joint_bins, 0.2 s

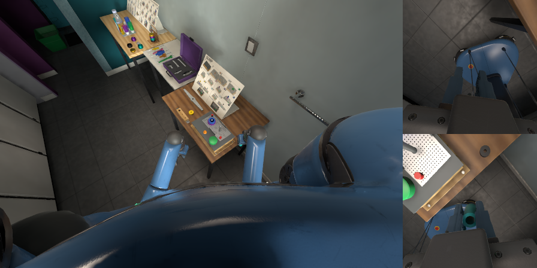R joints 23 -15 126 3 -97 -12, 366 -322 163, 25 -4 -97, -16 -99 0, 21. L joints -30 0 106 0 -106 0, 383 41 127, 0 0 -100, -50 -86 0, 24. Torso joints 799. Base. Camera 91 -15 905, 46 -10 -88, -22 -98 0

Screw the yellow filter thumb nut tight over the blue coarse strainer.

127 128 128 128 128 129 0 128 128 128 128 128 128 66 128 151 160 107
